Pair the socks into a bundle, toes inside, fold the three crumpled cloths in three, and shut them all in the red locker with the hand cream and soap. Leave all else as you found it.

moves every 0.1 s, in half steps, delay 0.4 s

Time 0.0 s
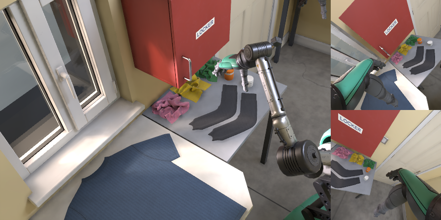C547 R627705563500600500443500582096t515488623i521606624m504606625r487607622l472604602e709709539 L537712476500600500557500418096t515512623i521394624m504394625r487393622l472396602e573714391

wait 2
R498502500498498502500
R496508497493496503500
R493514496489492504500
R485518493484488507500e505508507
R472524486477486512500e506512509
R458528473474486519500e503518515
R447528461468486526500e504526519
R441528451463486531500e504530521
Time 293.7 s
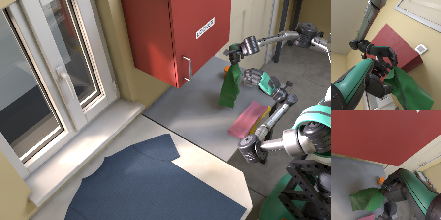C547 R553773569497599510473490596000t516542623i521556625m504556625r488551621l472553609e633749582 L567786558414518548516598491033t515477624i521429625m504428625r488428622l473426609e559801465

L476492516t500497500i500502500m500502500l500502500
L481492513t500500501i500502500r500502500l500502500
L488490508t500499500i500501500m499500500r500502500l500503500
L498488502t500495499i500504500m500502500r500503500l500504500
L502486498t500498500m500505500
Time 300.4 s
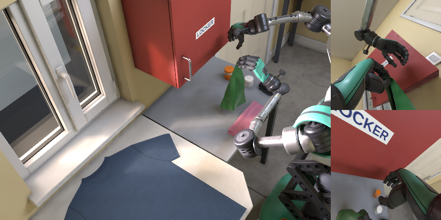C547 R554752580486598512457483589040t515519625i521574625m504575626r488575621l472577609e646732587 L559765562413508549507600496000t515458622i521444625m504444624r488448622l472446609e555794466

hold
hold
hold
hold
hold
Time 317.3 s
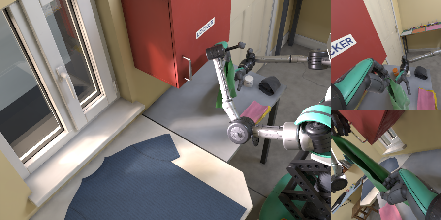C547 R556809563501517401400500499013t515533624i521562625m504561625r488559621l472561609e659791586 L544756558531593520503520402000t515458622i521445625m504444624r488448622l472446609e548777471

Rt500502500i500499500r500497500l500497500
Rt500499500r500498500
Rt500502499i500499500r500497500
Rt500499500i500501500r500499500
Rt500504500i500496500m500495500r500495500l500494500
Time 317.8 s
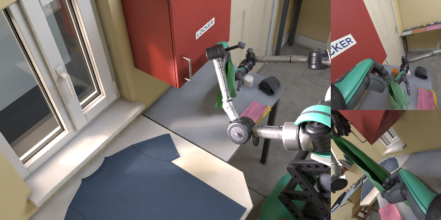C547 R556809563501517401400500499006t515536624i521557625m504557625r488557621l472560609e659791586 L544756558531593520503520402000t515458622i521445625m504444624r488448622l472446609e548777471

hold
Rm500495500r500495500l501494500
Rt500504500i500496500m500495500r500495500
Ri500496500m500495500
Rt500505500i500495500m500495500
Rt500506500i500494499
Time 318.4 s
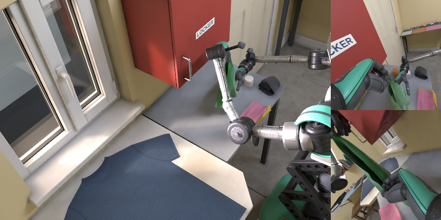C547 R556809563501517401400500499000t515539624i521555625m504554625r488552622l472552610e659791586 L544756558531593520503520402000t515458622i521445625m504444624r488448622l472446609e548777471

Rt500507499i500494498
Rt500506498m500497499
Rt500511496i499493498m500496498
Rt501514495i499491497m501495497
hold
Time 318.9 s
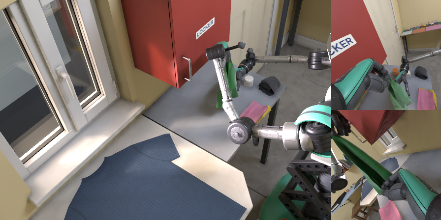C547 R556809563501517401400500499000t515540626i521553626m504549626r488547622l473549609e659791586 L544756558531593520503520402000t515458622i521445625m504444624r488448622l472446609e548777471

hold
Ri498492497
hold
hold
hold
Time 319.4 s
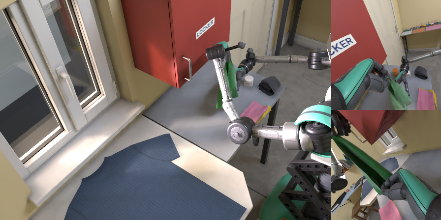C547 R556809563501517401400500499000t515541625i522551626m504547626r488547622l473549609e659791586 L544756558531593520503520402000t515458622i521445625m504444624r488448622l472446609e548777471

hold
hold
hold
hold
hold
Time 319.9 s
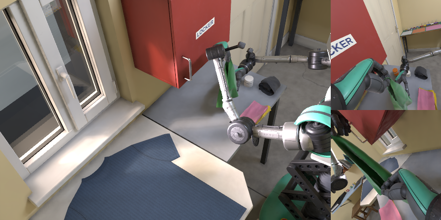C547 R556809563501517401400500499000t515541625i521552626m504547626r488547622l473549609e659791586 L544756558531593520503520402000t515458622i521445625m504444624r488448622l472446609e548777471

hold
hold
hold
hold
hold
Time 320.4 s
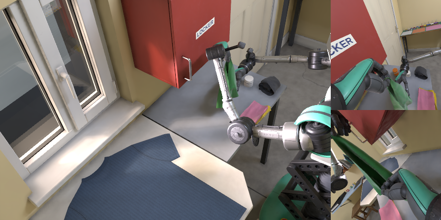C547 R556809563501517401400500499000t515541625i521552626m504547626r488547622l473549609e659791586 L544756558531593520503520402000t515458622i521445625m504444624r488448622l472446609e548777471

hold
hold
hold
hold
hold
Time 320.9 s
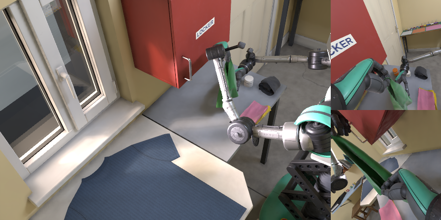C547 R556809563501517401400500499000t515541625i521552626m504547626r488547622l473549609e659791586 L544756558531593520503520402000t515458622i521445625m504444624r488448622l472446609e548777471

hold
hold
hold
R502498500502500498500
R507494507508504500500 L499500496498496498500
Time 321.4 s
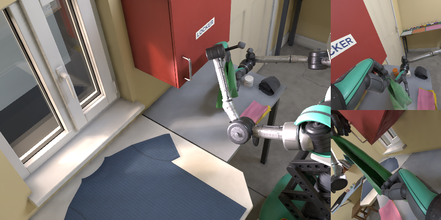C547 R556809563501517401400500499000t515541625i521552626m504547626r488547622l473549609e659791586 L544756558531593520503520402000t515458622i521445625m504444624r488448622l472446609e548777471

R511490515514506501500 L495500493499492496500
R516484524520510500500 L492502488499488494500
R519478528527512499500 L490504488498484491500
R520474531531514500500 L487506485498482489500
R520472533533514499500 L487504485498482487500
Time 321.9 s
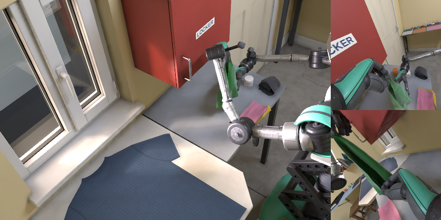C547 R557809564499521402400500501000t515541625i521552626m504547626r488547622l473549609e661791587 L543756557532593520505519402000t515458622i521445625m504444624r488448622l472446609e548777471

R518470530533514499500 L487504485500480488500
R517468528533516499500 L487506485500480490500
R515466526531516496500 L487508485500482490500
R513464525532514494500 L487508485500482488500
R511462525532514494500 L487510485500480488500
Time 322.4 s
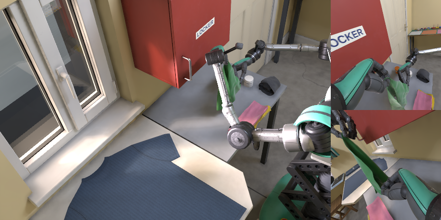C547 R561804572489546412401500513000t515541625i521552626m504547625r488547622l473549609e672783594 L540757554537590524522517404000t515458622i521445625m504444624r488448622l472446609e548780467

R511458525532514492500 L487512485500480488500
R510456520532514492500 L486512487501480486500
R509456518532514492500 L486514489502480488500
R505458515532514492500 L488514489502482490500
R500458512531514490500 L490512490502484490500
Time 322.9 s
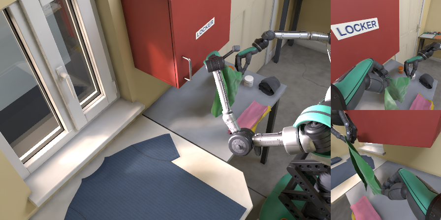C547 R565796580480570432404498526000t515541625i521552626m504547625r488547622l473549609e682771599 L537760551541586531541514410000t515458622i521445625m504444624r488448622l472446609e548785462

R497460505531512490500 L490512490502484490500
R495462503531512490500 L489512492502484492500
R496462501531512490500e471462500 L491514492502484492500
R496460501531512488500e470458498 L493514493504484493500
R496462501529512488500 L493514493504486493500
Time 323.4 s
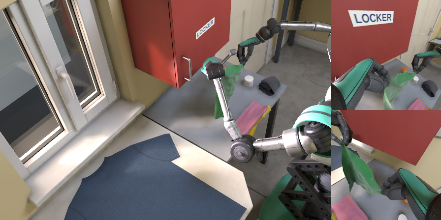C547 R566785585480588458408497538000t515541625i521552626m504547625r488547622l473549609e683760600 L533763548544580540557510418000t515458622i521445625m504444624r488448622l472446609e550790457

R494462501529512489500 L493510494501486494500
R494468501527510489500 L493514494501488494500
R496470501522508490500 L495510495501490496500
R496478499518506491500 L496508497501492496500
R498484500513506495500 L498506500500494498500
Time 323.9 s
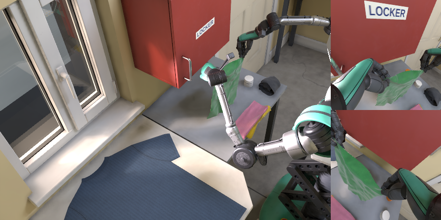C547 R565775587487598486412495547000t515541625i521552626m504547625r488547622l473549609e676751600 L531767547543576548569507428000t515458622i521445625m504444624r488448622l472446609e552795454

hold
hold
R500500500
hold
hold
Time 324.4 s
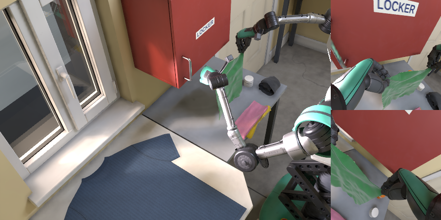C547 R564769588493600503415493552000t515541625i521552626m504547625r488547622l473549609e668745599 L530770546542575552574505433000t515458622i521445625m504444624r488448622l472446609e553797452

hold
L500498498
hold
hold
L500500500
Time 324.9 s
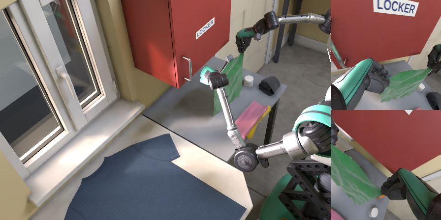C547 R564769588494600503415493552000t515541625i521552626m504547625r488547622l473549609e668745598 L530769546541575552574505433000t515458622i521445625m504444624r488448622l472446609e553797452

hold
hold
hold
hold
hold
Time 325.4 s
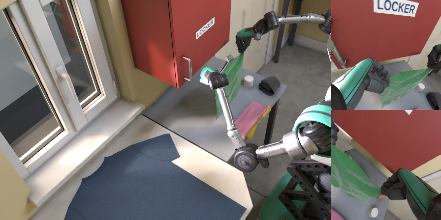C547 R564769588494600503415493552000t515541625i521552626m504547625r488547622l473549609e668745598 L530769546541575552574505433000t515458622i521445625m504444624r488448622l472446609e553797452

hold
hold
hold
hold
hold
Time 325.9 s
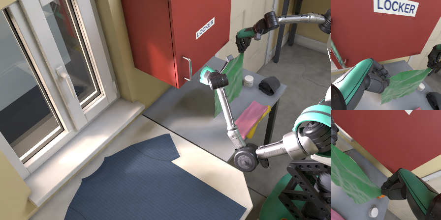C547 R564769588493600503415493552000t515541625i521552626m504547625r488547622l473549609e668745599 L530769546541575552574505433000t515458622i521445625m504444624r488448622l472446609e553797452

hold
hold
hold
hold
hold
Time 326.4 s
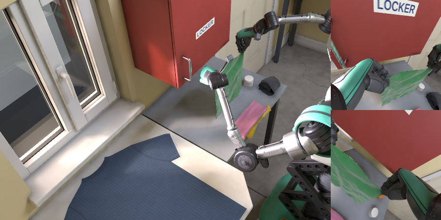C547 R564769588493600503415493552000t515541625i521552626m504547625r488547622l473549609e668745599 L530769546541575552574505433000t515458622i521445625m504444624r488448622l472446609e553797452

hold
hold
hold
R509500496500500498500 L507500493
R517500489 L515500487498502502500
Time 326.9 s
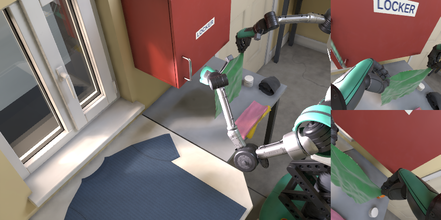C547 R564769588493600503415493552000t515541625i521552626m504547625r488547622l473549609e668745599 L530769546541575552574505433000t515458622i521445625m504444624r488448622l472446609e553797452

R526500483498500498500 L522500480496504501500
R531502480497500495500 L528502475494504501500
R535504479497500495500 L530504471492504500500
R536504475497500495500 L532504472492504500500
R535506477497500493500 L534506474494504501500
R533508476497500493500e516492501 L532508474494502499500
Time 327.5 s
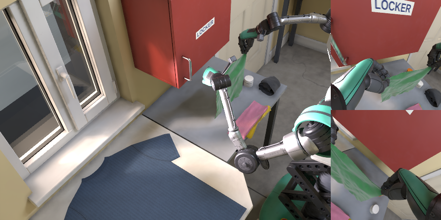C547 R568770585495600503415494552000t515541625i521552626m504547625r488547622l473549609e670745599 L533770543542576550573504432000t515458622i521445625m504444624r488448622l472446609e553798450

R531512478495500493500 L529510475493502496500
R529514477493500493500 L529516477493502493500
R527518477493500493500 L527518477493500493500
R529522477493500493500 L527522477493500493500
R531522476493500493500 L532522474493500493500
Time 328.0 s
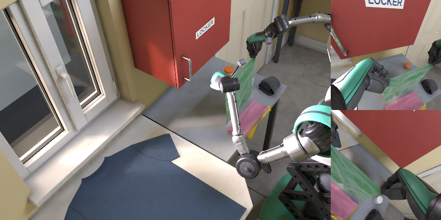C547 R578772579500600500415500553000t515541625i521552626m504547625r488547622l473549609e675744599 L542772535543579544572500430000t515458622i521445625m504444624r488448622l472446609e554800445

R534520474494500491500 L534520472494500491500
R534518474494500491500 L534518474493500493500
R531516476495498493500 L531516476493502493500e508504471
R527512477495500493500 L529512477495502493500e499494463
R525508478495500495500 L525508478495500495500e500494469
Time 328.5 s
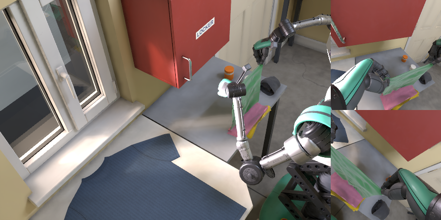C547 R586777572506600494415509552000t515541625i521552626m504547625r488547622l473549609e678746600 L550777528548578540571491431000t515458622i521445625m504444624r488448622l472446609e557803440

R522506480497500495500 L522506480495500495500e504500482
R522504484497500495500 L522504482497502495500e507502487
R521506486497500495500 L522506484497502495500e504500482
R517504487497500495500 L517504487497500495500e498494479
R513502488 L512502490e496490479
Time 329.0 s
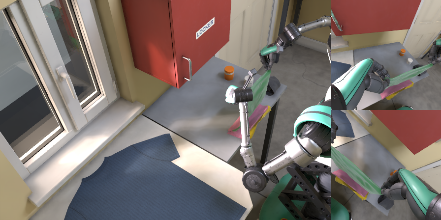C547 R594781565512599489416516551000t515541625i521552626m504547625r488547622l473549609e681747600 L557781522553577536571484431000t515458622i521445625m504444624r488448622l472446609e558804432

R508500491498500498500 L508500491e496490481
R505500497 L505500495e496492489
L502500500498500500500e498496498
Le500498502
L500498500
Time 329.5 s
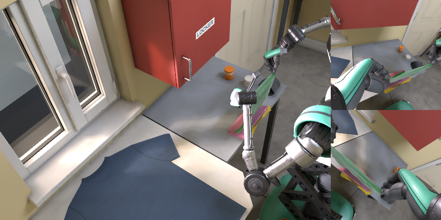C547 R598782561515598487416520551000t515541625i521552626m504547625r488547622l473549609e683747600 L562782518555576534570480431000t515458622i521445625m504444624r488448622l472446609e559804427

hold
hold
hold
hold
hold
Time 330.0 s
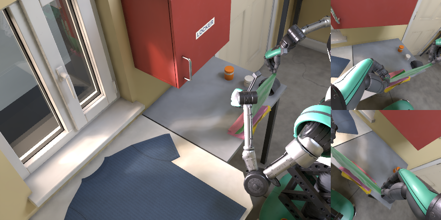C547 R599782561516598487416520551000t515541625i521552626m504547625r488547622l473549609e683747600 L563782518556576533570479432000t515458622i521445625m504444624r488448622l472446609e558803426

hold
R495488505 L493490505502500500500
R485478511502500502500 L483482511504500503500
R478472518503500505500 L476476520503500505500
R473470521505500505500 L471472523503500505500
R471474523505500505500 L469474524505500505500
R471480525505500507500 L468482526505500507500
R468488526505500507500 L466488528505500507500
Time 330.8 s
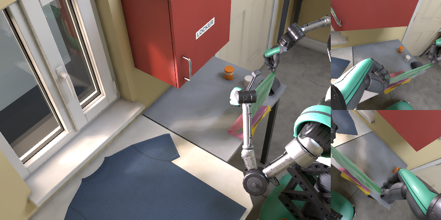C547 R597780562515598487416520551000t515541625i521552626m504547625r488547622l473549609e682746600 L561780519555576534570480431000t515458622i521445625m504444624r488448622l472446609e557802428

R466494528505500507500 L464494527505500505500
R463498529505500505500 L461496529507498506500
R463498529505500505500e486498499 L461498529505498507500
R469498524505500505500e488492498 L469498524505500505500
R478498520503500505500 L478500518504500503500
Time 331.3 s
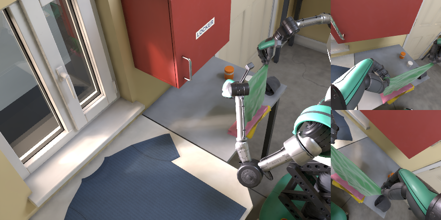C547 R589774569510599491415513552000t515541625i521552626m504547625r488547622l473549609e678745600 L552775526551578537570486430000t515458622i521445625m504444624r488448622l472446609e553798434

R488500510 L488500510
R495508503 L495506503
R498510502 L498510502
R498514502 L498514502
R500516502 L498516500
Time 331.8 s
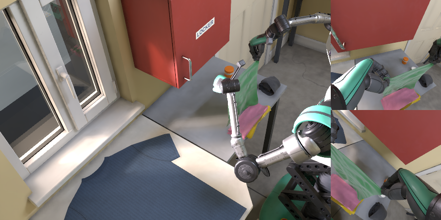C547 R580773577506600495415508552000t515541625i521552626m504547625r488547622l473549609e675744600 L543774533548578540571492430000t515458622i521445625m504444624r488448622l472446609e551796439

R500516500 L500516498
R505516495 L505516495
R512516490498500498500 L512516490498500498500
R519516486497500495500 L519514486496500497500
R524514482497500495500 L522514482497500495500
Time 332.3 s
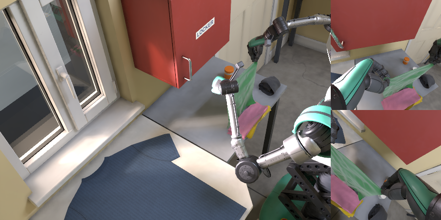C547 R579777577505600495415507552000t515541625i521552626m504547625r488547622l473549609e675746600 L543777534548578540571492430000t515458622i521445625m504444624r488448622l472446609e552798438

R524514480497500495500 L524516480495500495500
R527514479495500495500 L527514479495500495500
R529514477495500493500 L529512477495500495500
R531512476495500493500 L531514476495500493500
R529512475495500493500 L531512476495502493500
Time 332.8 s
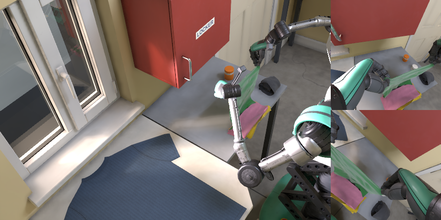C547 R583781574508599494415510552000t515541625i521552626m504547625r488547622l473549609e677747600 L546782531549578539571490430000t515458622i521445625m504444624r488448622l472446609e554800434

R527510477495500493500 L529510477495502493500
R522508482495500495500 L522508480495500495500
R517506487496500497500 L517506487
R509502494498500498500 L509502494498500498500
hold
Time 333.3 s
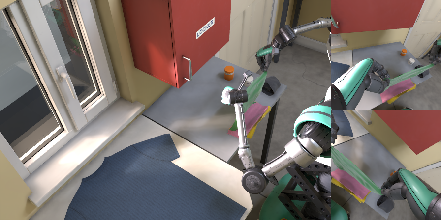C547 R590785568513599489416517551000t515541625i521552626m504547625r488547622l473549609e680749600 L554786525553577536570483431000t515458622i521445625m504444624r488448622l472446609e557802428

hold
hold
hold
hold
hold
